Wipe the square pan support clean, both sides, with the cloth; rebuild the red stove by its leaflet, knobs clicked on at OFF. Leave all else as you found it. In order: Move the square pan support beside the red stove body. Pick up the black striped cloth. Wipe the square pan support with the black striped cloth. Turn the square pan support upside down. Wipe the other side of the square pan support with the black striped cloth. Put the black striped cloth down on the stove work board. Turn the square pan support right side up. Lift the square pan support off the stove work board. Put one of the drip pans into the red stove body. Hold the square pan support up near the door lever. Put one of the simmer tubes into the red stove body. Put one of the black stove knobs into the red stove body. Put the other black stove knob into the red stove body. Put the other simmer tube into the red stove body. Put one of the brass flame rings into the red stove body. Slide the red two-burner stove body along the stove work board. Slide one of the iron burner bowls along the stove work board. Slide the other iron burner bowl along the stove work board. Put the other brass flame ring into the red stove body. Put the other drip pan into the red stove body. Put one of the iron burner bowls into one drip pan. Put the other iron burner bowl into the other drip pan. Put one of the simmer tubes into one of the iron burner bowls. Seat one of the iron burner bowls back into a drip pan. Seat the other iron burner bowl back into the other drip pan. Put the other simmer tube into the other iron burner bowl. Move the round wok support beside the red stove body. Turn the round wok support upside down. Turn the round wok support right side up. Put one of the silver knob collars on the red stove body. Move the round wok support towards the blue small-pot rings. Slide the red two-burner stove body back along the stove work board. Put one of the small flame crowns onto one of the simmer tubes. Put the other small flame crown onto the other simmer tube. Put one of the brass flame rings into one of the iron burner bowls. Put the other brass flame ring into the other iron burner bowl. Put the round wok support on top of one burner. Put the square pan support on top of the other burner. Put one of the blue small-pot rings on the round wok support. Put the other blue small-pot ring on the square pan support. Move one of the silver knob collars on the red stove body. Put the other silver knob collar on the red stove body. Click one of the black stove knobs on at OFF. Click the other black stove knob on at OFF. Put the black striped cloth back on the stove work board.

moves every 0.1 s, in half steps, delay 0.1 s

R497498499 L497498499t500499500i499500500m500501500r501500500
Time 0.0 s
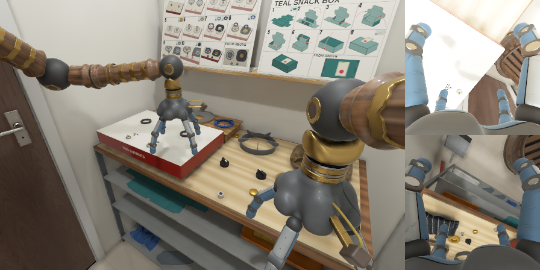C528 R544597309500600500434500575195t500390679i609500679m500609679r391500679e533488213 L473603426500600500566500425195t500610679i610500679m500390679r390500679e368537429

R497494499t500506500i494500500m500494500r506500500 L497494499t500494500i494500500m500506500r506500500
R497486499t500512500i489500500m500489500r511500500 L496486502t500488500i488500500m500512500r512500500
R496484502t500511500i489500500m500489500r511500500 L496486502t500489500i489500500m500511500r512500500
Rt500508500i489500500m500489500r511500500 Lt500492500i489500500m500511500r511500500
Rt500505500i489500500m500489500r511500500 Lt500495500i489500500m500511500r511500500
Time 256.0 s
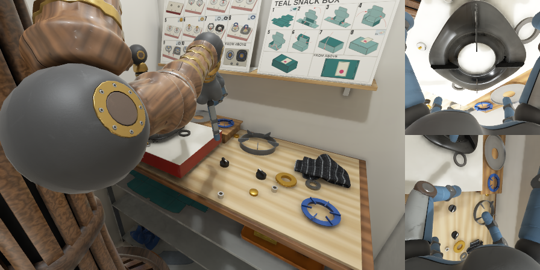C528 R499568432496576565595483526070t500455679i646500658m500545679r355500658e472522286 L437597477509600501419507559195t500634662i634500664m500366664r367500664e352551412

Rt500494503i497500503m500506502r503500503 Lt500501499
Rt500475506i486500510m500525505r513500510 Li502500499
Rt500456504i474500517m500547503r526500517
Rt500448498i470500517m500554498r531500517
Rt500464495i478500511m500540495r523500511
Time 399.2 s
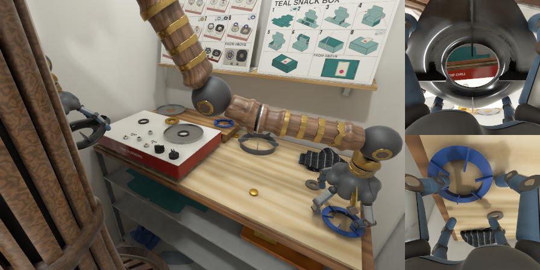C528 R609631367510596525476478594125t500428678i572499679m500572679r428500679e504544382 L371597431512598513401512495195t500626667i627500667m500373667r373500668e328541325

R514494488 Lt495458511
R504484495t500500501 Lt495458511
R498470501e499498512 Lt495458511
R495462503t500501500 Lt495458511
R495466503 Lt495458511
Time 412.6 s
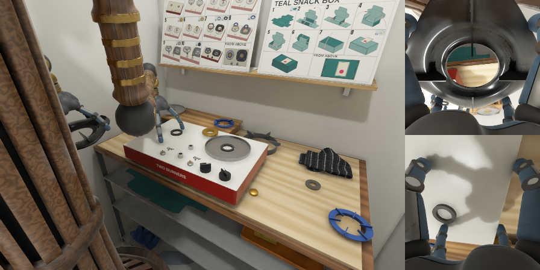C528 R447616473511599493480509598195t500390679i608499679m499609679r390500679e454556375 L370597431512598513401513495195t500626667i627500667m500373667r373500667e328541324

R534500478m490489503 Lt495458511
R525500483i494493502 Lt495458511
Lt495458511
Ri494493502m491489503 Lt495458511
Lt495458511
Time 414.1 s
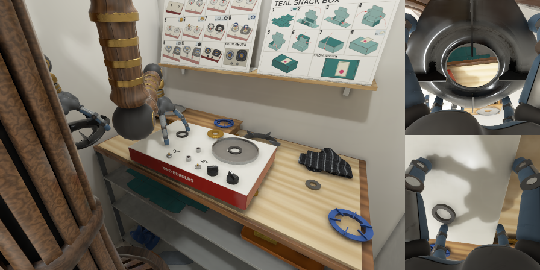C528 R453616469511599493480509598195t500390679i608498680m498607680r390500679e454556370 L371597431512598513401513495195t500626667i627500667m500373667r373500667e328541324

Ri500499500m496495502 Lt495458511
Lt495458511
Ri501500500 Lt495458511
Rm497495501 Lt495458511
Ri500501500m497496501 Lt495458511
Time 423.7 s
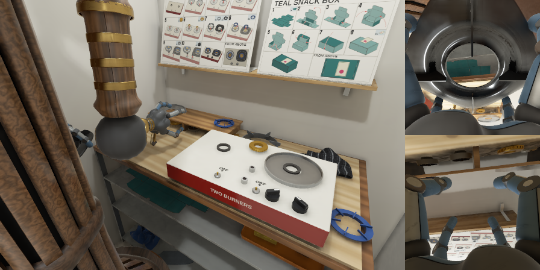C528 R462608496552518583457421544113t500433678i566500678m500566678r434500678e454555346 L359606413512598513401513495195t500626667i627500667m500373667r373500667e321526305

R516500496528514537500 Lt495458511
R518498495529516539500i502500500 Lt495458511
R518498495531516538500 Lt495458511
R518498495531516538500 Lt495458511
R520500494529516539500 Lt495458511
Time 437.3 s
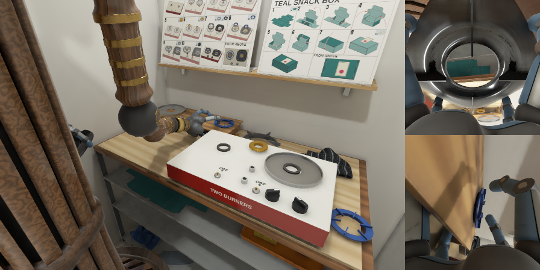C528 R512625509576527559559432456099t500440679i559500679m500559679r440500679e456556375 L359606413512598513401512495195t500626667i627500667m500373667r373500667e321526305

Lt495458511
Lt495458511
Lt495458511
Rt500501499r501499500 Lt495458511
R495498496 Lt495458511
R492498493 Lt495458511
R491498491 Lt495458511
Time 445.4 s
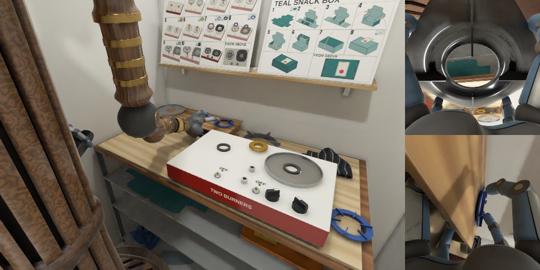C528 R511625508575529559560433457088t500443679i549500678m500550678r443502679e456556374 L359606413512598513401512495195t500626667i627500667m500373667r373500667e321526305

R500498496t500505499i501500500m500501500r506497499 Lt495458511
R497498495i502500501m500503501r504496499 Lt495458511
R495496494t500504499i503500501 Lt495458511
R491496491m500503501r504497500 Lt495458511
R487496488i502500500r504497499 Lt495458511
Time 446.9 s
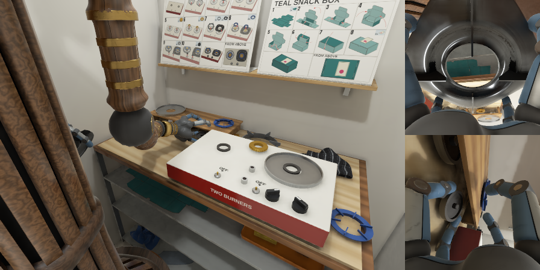C528 R497625496575529559560433457087t500443679i549500678m500550678r444503679e454557363 L359606413512598513401512495195t500626667i627500667m500373667r373500667e321526305

R469498466t500503499i503500500r504496499 Lt495458511
R469498462m500502501 Lt495458511
R468498456i501500500r505497499 Lt495458511
R467498454t500507499i495500499m500496499r511497498 Lt495458511
R468498451t500510498i491500498m500491498r515497497 Lt495458511
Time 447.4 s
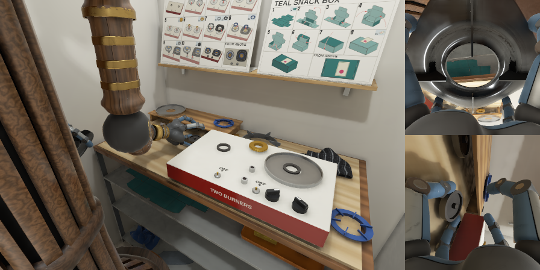C528 R488625486575529559560433457091t500442679i552500678m500553678r443501679e454556355 L359606413512598513401512495195t500626667i627500667m500373667r373500667e321526305

R466498452i491500498m500491498r516497497 Lt495458511
R468500451t500508498i497500499m500497499r511496497 Lt495458511
R467498454t500506499i502500501m500502501r507494499 Lt495458511
R469500453t500505499i505500501m500505501r505494499 Lt495458511
R473500460t500504499i506500501m500505501r504494499 Lt495458511
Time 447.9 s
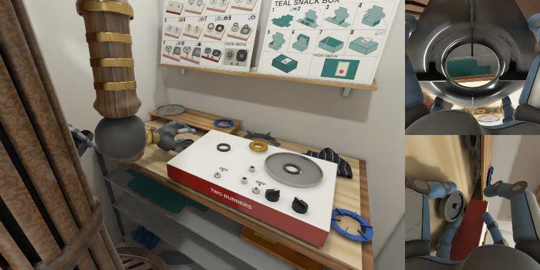C528 R479625473575529559560433457083t500443679i545500677m500546677r445504679e454555345 L359606413512598513401513495195t500626667i627500667m500373667r373500667e321526305

R476500467i505500501m500505501r504495499 Lt495458511m501566512
R485498476t500504500r504496499 Lt495458511
R491500487t500504500i503500501m500503501r504497499 Lt495458511
R496500493t500503499r504497499 Lt495458511
R499500498t500503499m500502500 Lt495458511
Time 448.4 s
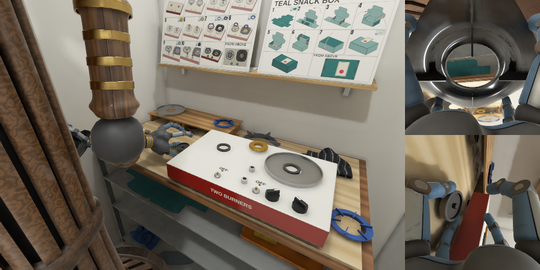C528 R474625466575529559560433457090t500443679i551500678m500552678r443502679e455554341 L359606413512598513401513495195t500626667i627500667m500373667r373500667e321526305

Rr504498499 Lt495458511
Rt500504499i499500500m500499500r506498499 Lt495458511
Rt500506499i496500499m500495499r510497498 Lt495458511
Rt500507499i494500499m500494499r512497498 Lt495458511
Rr510497498 Lt495458511
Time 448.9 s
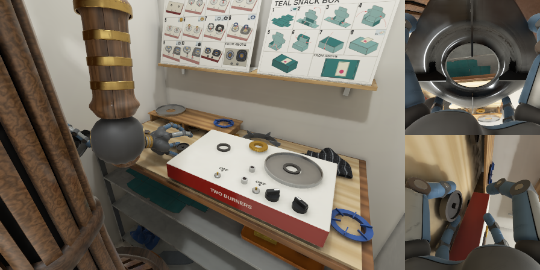C528 R474625466575529559560433457088t500443679i550500678m500550678r444502679e455554341 L359606413512598513401513495195t500626667i627500667m500373667r373500667e321526305

R502500499t500506499i499500500m500499500r507497499 Lt495458511
Rt500505499i502500500m500502500r505496499 Lt495458511
R500500500t500504499i504500501m500504501r504496499 Lt495458511
Lt495458511
Rt500503499i503500500r504496499 Lt495458511
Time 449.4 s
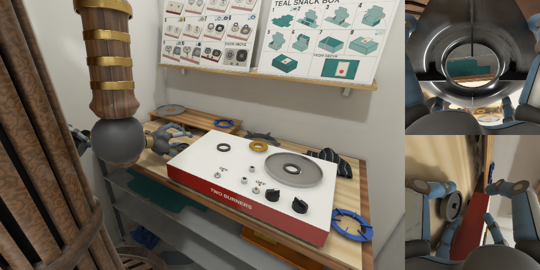C528 R475625467575529559560433457088t500443679i549500678m500550678r443502679e455554341 L359606413512598513401513495195t500626667i627500667m500373667r373500667e321526305

Rt500502499i501500500r503498499 Lt495458511
Rt500501500i499500500m500499500r501500500 Lt495458511r562499512
R499496498t500500501i499500500r499500500 Lt495458511
Rt500499500i501500500m500501500r499500500 Lt495458511
R502496499t500499500i502500500m500502500r498500500 Lt495458511
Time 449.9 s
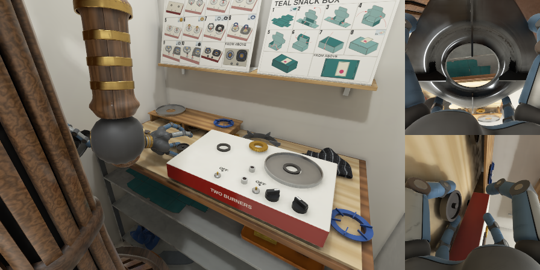C528 R474625466575529559560433457090t500441680i550500678m500551678r442503679e455554341 L359606413512598513401513495195t500626667i627500667m500373667r373500667e321526305

R502496499t500498500i503500500m500503500r498500500 Lt495458511
R500494500t500494500i509500500m500509500r494499500 Lt495458511
R500492500t500492499i512500500m500512500 Lt495458511
R500486500t500496499r496498499 Lt495458511
R500478500499498503500 Lt495458511
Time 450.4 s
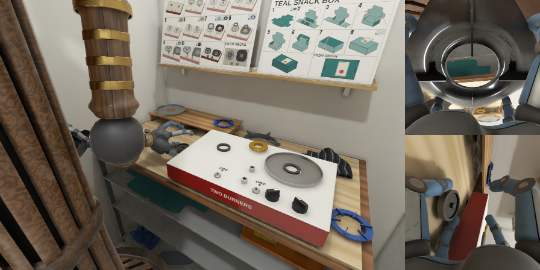C528 R475623466575529559560433457107t500434679i560500678m500561679r436502679e455554340 L359606413512598513401513495195t500626667i627500667m500373667r373500667e321526305

R499472503496496505500t500502500i503500501r499499500 Lt495458511
R498470510492492506500 Lt495458511
R495470516488488511500 Lt495458511
R491476522482484518500 Lt495458511
R491482527479480520500 Lt495458511
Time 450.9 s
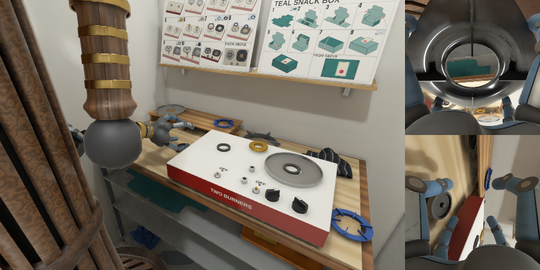C528 R473616469568539561568434467109t500435679i565500679m500564678r435500679e455552334 L359606413512598513401513495195t500626667i627500667m500373667r373500667e321526305

R491484531477476521500 Lt495458511
R491486531479474520500 Lt495458511
R491490531482470518500 Lt495458511
R494492528487468514500i499500500 Lt495458511
R498494526492464506500t500505500i492500499m500493500r508500499 Lt495458511
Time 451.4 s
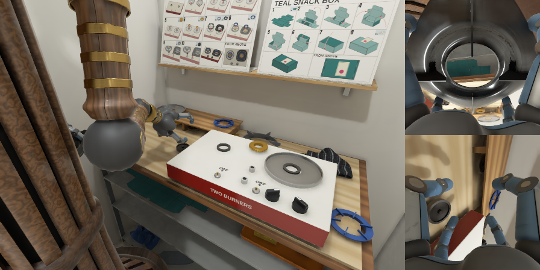C528 R470614478544562565583444497109t500435679i565500679m500564678r435500679e457551332 L359606413512598513401513495195t500626667i627500667m500373667r373500667e321526305

R499498525497460504500t500502500i498500500m500499500r502500500 Lt495458511
R499500525499458503500t500507499i491500499m500491499r509500499 Lt495458511
R499500525500458500500t500499500i502500500m500502500r498500500 Lt495458511
R502500526500458500500 Lt495458511
R502500526503460501500 Lt495458511
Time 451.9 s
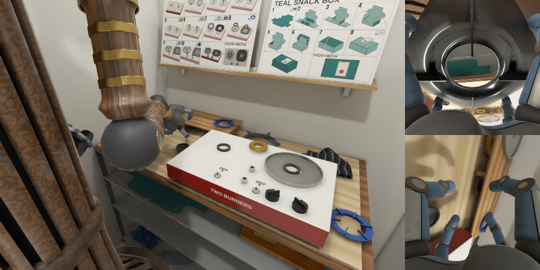C528 R469614485516565574579446530100t500440678i559500679m500560678r440500678e465550331 L359606413512598513401513495195t500626667i627500667m500373667r373500667e321526305

R504502529507464501500 Lt495458511
R507508532511472499500 Lt495458511
R511516535518482500500 Lt495458511
R516520537525492501500 Lt495458511
R523524540531500500500 Lt495458511
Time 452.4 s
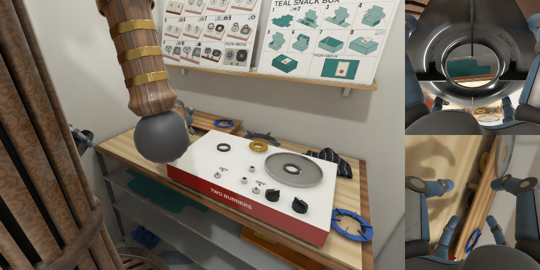C528 R470616495496556583569442543105t500438679i562500679m500562678r437500679e479550335 L359606413512598513401512495195t500626667i627500667m500373667r373500667e321526305

R524526542534506501500 Lt495458511
R519528537530506502500 Lt495458511
R517526534525504501500 Lt495458511
R516522528516504501500 Lt495458511
R514518522509502500500 Lt495458511
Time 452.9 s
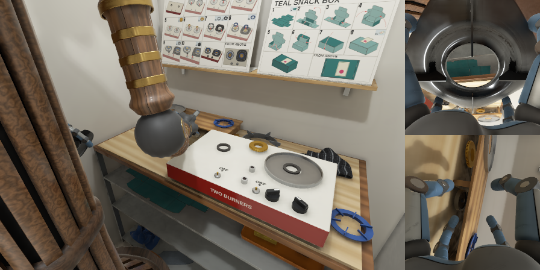C528 R476621506499532595570433524105t500438679i562500679m500563678r437500679e476553345 L359606413512598513401512495195t500626667i627500667m500373667r373500667e321526305

R509512518504500500500 Lt495458511
R506510512 Lt495458511
R505506506 Lt495458511
R504502503 Lt495458511
Lt495458511
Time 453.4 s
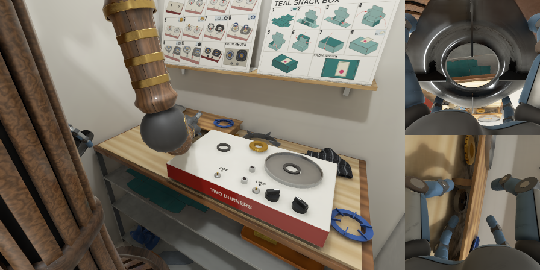C528 R479624510499529596571433521105t500438679i562500679m500563678r437500679e477554351 L359606413512598513401512495195t500626667i627500667m500373667r373500667e321526305

R500500500 Lt495458511
Lt495458511
Lt495458511
Lt495458511
R500498500 Lt495458511
R502500504 Lt495458511
R504500507 Lt495458511
R505500509500502500500 Lt495458511
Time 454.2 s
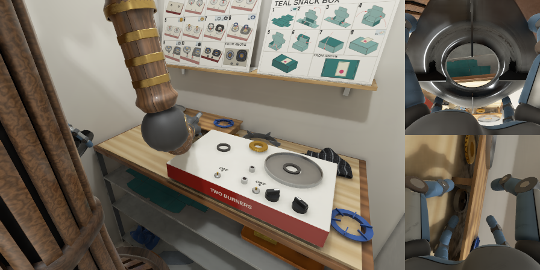C528 R480625511499530596571433521105t500438679i562500679m500563678r437500679e477554352 L359606413512598513401512495195t500626667i627500667m500373667r373500667e321526305

R508500512 Lt495458511
R509500513 Lt495458511
R512500514 Lt495458511
R512500514 Lt495458511
R509500513 Lt495458511
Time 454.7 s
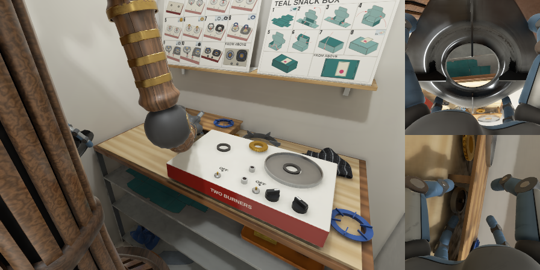C528 R482625514500530596571433521105t500438679i562500679m500563678r437501679e478554356 L359606413512598513401512495195t500626667i627500667m500373667r373500667e321526305

R509500513r500499500 Lt495458511
R508500512 Lt495458511
R508498512 Lt495458511
R508500512 Lt495458511
Lt495458511
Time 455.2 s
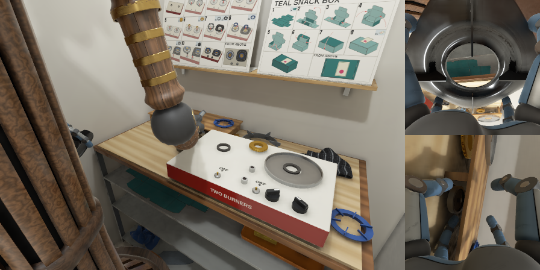C528 R484625517499531595571433522108t500435679i562500679m500563678r438500678e481553359 L359606413512598513401513495195t500626667i627500667m500373667r373500667e321526305

Rt500504500 Lt495458511
R505502509 Lt495458511
Rt500505500 Lt495458511
Rt500503500i498500500m500497500r502500500 Lt495458511
Rt500508500i490500499m500490499r510500499 Lt495458511
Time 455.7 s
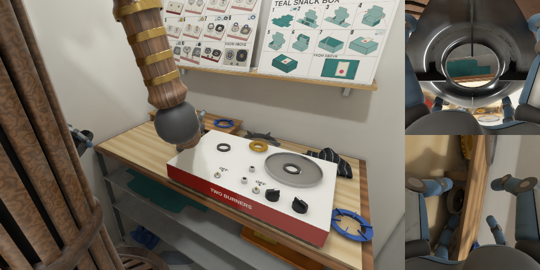C528 R484625517498531595571434523108t500434679i562500679m500562678r438500678e483553359 L359606413512598513401513495195t500626667i627500667m500373667r373500667e321526305

R504502507t500513498i483500497m500483497r517500497 Lt495458511
R505502504505504497500t500503500i503500500m500503500r497500500 Lt495458511
R504500503505502497500t500503500r491500501 Lt495458511
Rm500511502r488500502 Lt495458511
Rt500504501r495500501 Lt495458511
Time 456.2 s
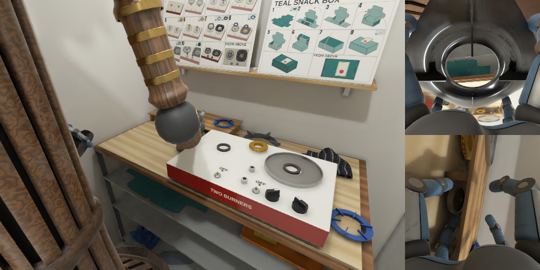C528 R484625517497530595571434523105t500435679i560500678m500560678r440500678e484553359 L359606413512598513401513495195t500626667i627500667m500373667r373500667e321526305

R500500500500500500500 Lt495458511
Lt495458511
Rt500504500 Lt495458511
Lt495458511
Rt500503499 Lt495458511
Lt495458511
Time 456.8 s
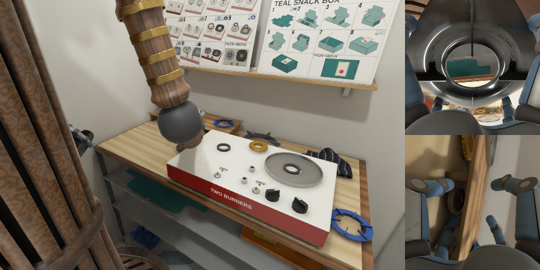C528 R484625517496531595571434524105t500437680i562500678m500562679r438501679e485552359 L359606413512598513401512495195t500626667i627500667m500373667r373500667e321526305

R502498499 Lt495458511
R501498497504502498500r499498500 Lt495458511
R500498496t500499500r499499500 Lt495458511
R501498493504500498500 Lt495458511
R504498495t500498500 Lt495458511
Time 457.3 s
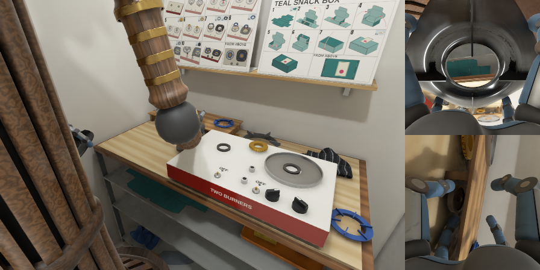C528 R484625516497530595571433523103t500439679i562500678m500562679r437500679e484553358 L359606413512598513401512495195t500626667i627500667m500373667r373500667e321526305

R504498500 Lt495458511
R503498505502500499500 Lt495458511
R503498505 Lt495458511
R502498504 Lt495458511
Lt495458511
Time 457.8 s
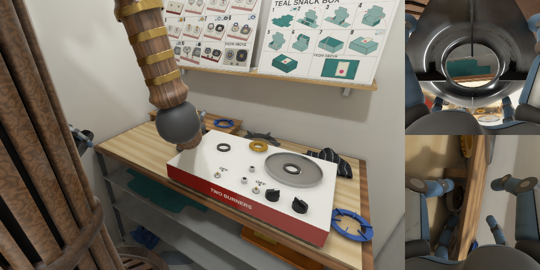C528 R485625517497528596570432522105t500438679i562500678m500562679r437500679e484553359 L359606413512598513401512495195t500626667i627500667m500373667r373500667e321526305

R500500500 Lt495458511
Lt495458511
R499498498 Lt495458511
Lt495458511
Lt495458511
Lt495458511
Lt495458511
R497498499 Lt495458511
Lt495458511
Lt495458511
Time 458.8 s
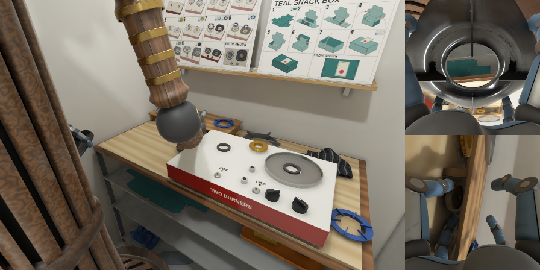C528 R485625517498528596570432522105t500438679i562500678m500562679r437500679e484553360 L359606413512598513401512495195t500626667i627500667m500373667r373500667e321526305

Lt495458511
Lt495458511
Rt500504500i496500500m500495500r505500500 Lt495458511
R497500499t500510500i490500500m500490500r510500500 Lt495458511
R497502499498498501500t500502500i497500500m500497500r503500500 Lt495458511
R497502499t500503499i494500499m500494498r506500498 Lt495458511
R497502499t500502499i496500499m500496498r505500498 Lt495458511
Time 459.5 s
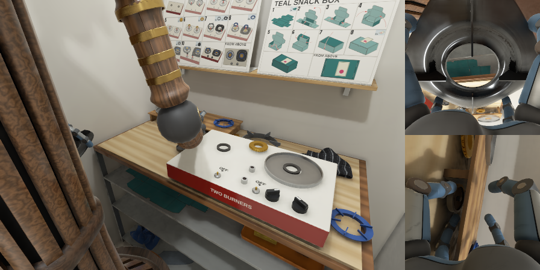C528 R485625517497529596570432523094t500443679i556500678m500556679r443500679e485553360 L359606413512598513401512495195t500626667i627500667m500373667r373500667e321526305

R498502501t500508499i491500498m500490498r510500498 Lt495458511
Rt500499501i501500501m500501501r499500501 Lt495458511
Rt500498501i502500502r497500502 Lt495458511
R499498498t500502500i498500500m500499500r502500500 Lt495458511
Rt500507498i491500498m500492498r509500498 Lt495458511
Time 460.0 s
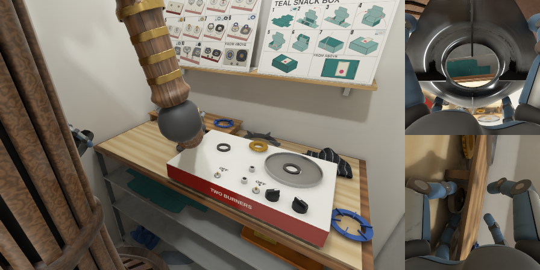C528 R485626518497529596570432523089t500445679i553500679m500553678r446500679e485553361 L359606413512598513401512495195t500626667i627500667m500373667r373500667e321526305

Rt500501500i499500500m500500501r501500500 Lt495458511
Rt500500501i501500501m500501501r500500501 Lt495458511
Rt500503500i497500500m500497500r504500500 Lt495458511m500567512
Rt500506498i493500498m500493498r508500498 Lt495458511
Rt500501500i502500500m500502500r498500500 Lt495458511
Rt500499501i505500501m500505501r496499501 Lt495458511
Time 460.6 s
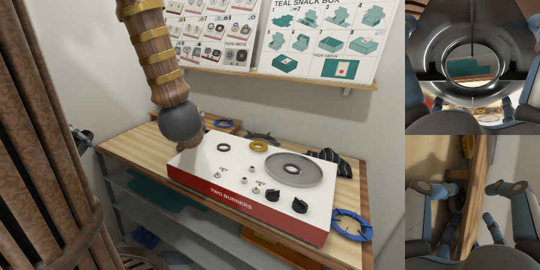C528 R485626518497529596570432523077t500450678i546500678m500546677r452501678e485553360 L359606413512598513401512495195t500626667i627500667m500373667r373500667e321526305

Rt500498502 Lt495458511
Rt500499501i501500501m500501501r500500501 Lt495458511
R497500499t500504499i493500499m500493499r507500498 Lt495458511
Rt500508498i489500498m500489498r512500497 Lt495458511
Rt500505498i493500498m500493498r508500498 Lt495458511
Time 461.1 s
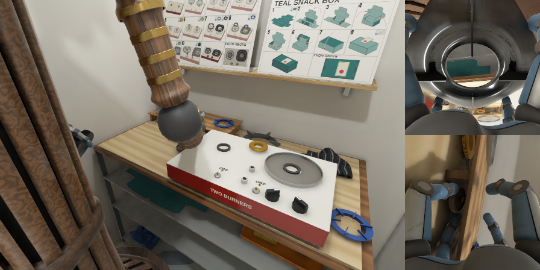C528 R485626518497529596570432523080t500449679i549500679m500549678r450500679e485553361 L359606413512598513401512495195t500626667i627500667m500373667r373500667e321526305

Rt500505499i495500499m500495499r508499498 Lt495458511
R497498499t500504499 Lt495458511
R496500500r508498498 Lt495458511
Lt495458511
R496500500 Lt495458511
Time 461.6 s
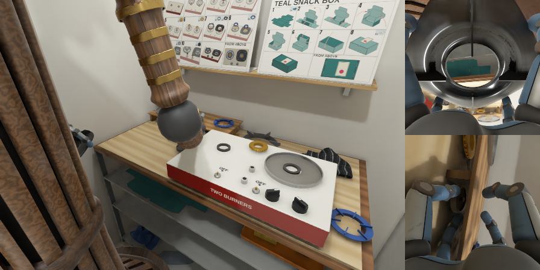C528 R485626517497529596570432523067t500454678i540500677m500540677r453503678e484553361 L359606413512598513401512495195t500626667i627500667m500373667r373500667e321526305

Lt495458511
Rt500501500i502500501m500502501r505497499 Lt495458511
Ri503500501m500503501r504497500 Lt495458511
Rt500500501i504500501m500504501r503497500 Lt495458511
Rr502497500 Lt495458511
Rt500499500m500503501 Lt495458511
Ri502500501 Lt495458511
Rr501497500 Lt495458511
Rm500501500 Lt495458511
R495498498r502497500 Lt495458511
R493498495t500501500i499500500m500499500 Lt495458511
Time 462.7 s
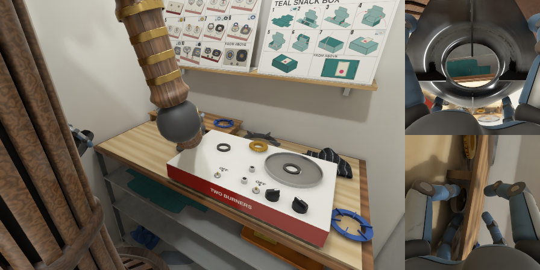C528 R485626517497529596570432523073t500453678i545500679m500545678r453503679e484553361 L359606413512598513401512495195t500626667i627500667m500373667r373500667e321526305

R490500489r504497499 Lt495458511
R486500485t500500501i503500501m500502501r501497500 Lt495458511
R485498483r501496500 Lt495458511
R485498483t500499500i503500500 Lt495458511
Rr502496500 Lt495458511
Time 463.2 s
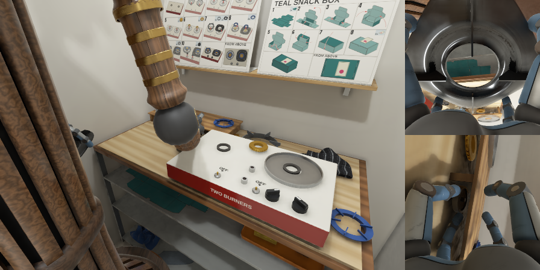C528 R483626515497529596570432523074t500453679i546500679m500546679r451502679e482553358 L359606413512598513401512495195t500626667i627500667m500373667r373500667e321526305

Rr503496499 Lt495458511
Rr503496499 Lt495458511
R499498498500500500500 Lt495458511
R496498497r504496499 Lt495458511
R493500495 Lt495458511
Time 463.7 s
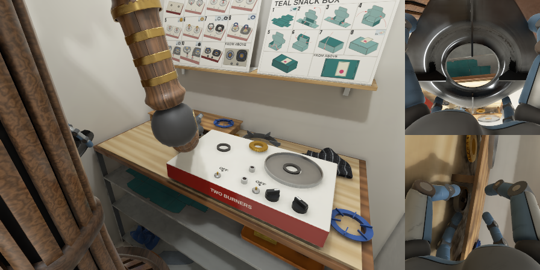C528 R482626513497529596570432523075t500453679i547500679m500547679r451500679e482553356 L359606413512598513401512495195t500626667i627500667m500373667r373500667e321526305

R489500492 Lt495458511
R487498488 Lt495458511
R484498486 Lt495458511
R484498486r504499499 Lt495458511
R486498485r500502500 Lt495458511
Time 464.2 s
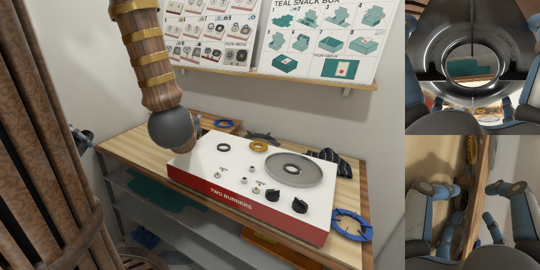C528 R479626511497529596570432523075t500453679i547500679m500547679r454497678e480553354 L359606413512598513401512495195t500626667i627500667m500373667r373500667e321526305

R485500483r498503501 Lt495458511
R483500484 Lt495458511
R485498488 Lt495458511
R488498490 Lt495458511
R491500491 Lt495458511
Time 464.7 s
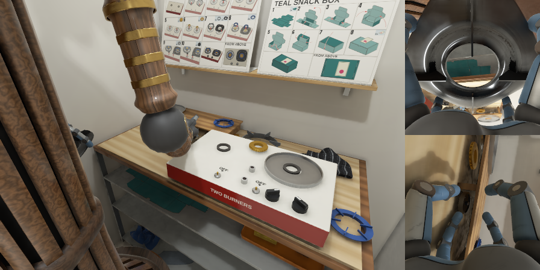C528 R475626507497529596570432523075t500452679i547500679m500547679r453500679e477553350 L359606413512598513401512495195t500626667i627500667m500373667r373500667e321526305

R492500493 Lt495458511
Lt495458511
Lt495458511
Lt495458511
Lt495458511m501567512
Lt495458511
R499498498t500494500i506500500m500506500r494500500 Lt495458511
R498496496t500489500i511500500m500511500r488500500 Lt495458511
